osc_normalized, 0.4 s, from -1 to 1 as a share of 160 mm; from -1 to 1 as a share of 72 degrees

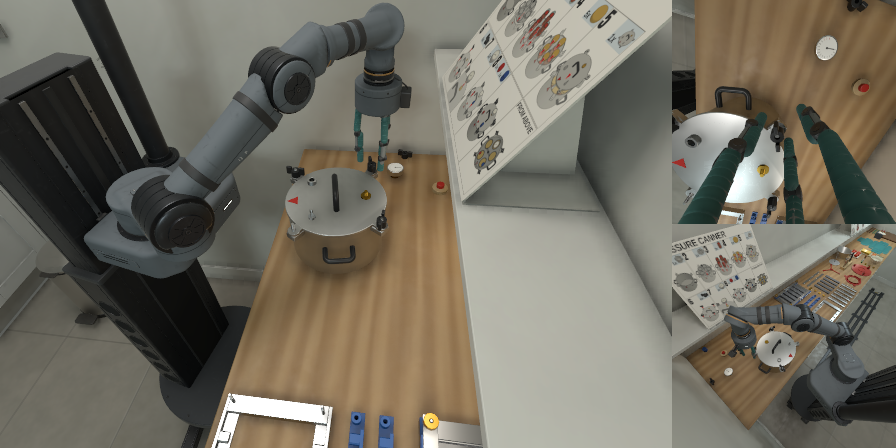R 439 350 166, -1 0 -100, 35 94 -1, 55. Base. Camera 626 -389 712, -26 65 -72, 94 34 -4

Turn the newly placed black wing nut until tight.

[-0.213, -0.089, 0.000, 0.000, 0.000, 0.000, 0.15, 0.000, 0.000, 0.000]
